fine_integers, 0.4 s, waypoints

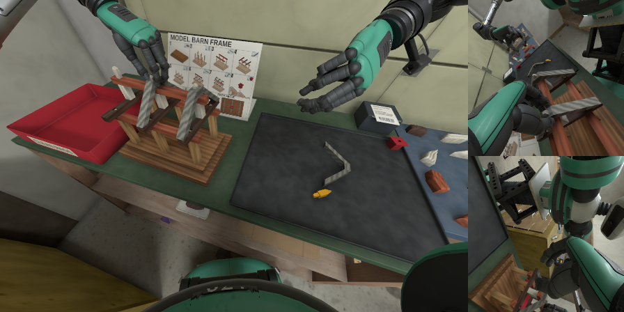R 409 -178 278, 30 70 -64, -94 34 -7, 29, tips 15 25 124, 24 69 125, 7 69 126, -10 40 66, -21 39 59. L 542 160 262, 1 -4 -100, 42 91 -3, 15, tips 14 -35 126, 21 -64 127, 4 -65 127, -10 -40 67, -22 -39 59. Base. Camera 135 -7 447, 62 -6 -78, -9 -100 1
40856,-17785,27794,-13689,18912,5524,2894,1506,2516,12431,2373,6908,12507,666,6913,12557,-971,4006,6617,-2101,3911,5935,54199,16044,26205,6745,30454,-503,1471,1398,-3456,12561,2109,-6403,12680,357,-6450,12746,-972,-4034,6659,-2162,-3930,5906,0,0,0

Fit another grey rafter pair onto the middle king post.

40907,-17790,27765,-13689,18916,5526,2902,1527,2459,12427,2377,6914,12505,670,6920,12562,-976,4007,6627,-2162,3883,5940,54219,16092,26077,6745,30459,-499,1680,1367,-3291,12497,2118,-6496,12679,350,-6544,12747,-973,-4038,6670,-2145,-3930,5908,-4,-14,-4
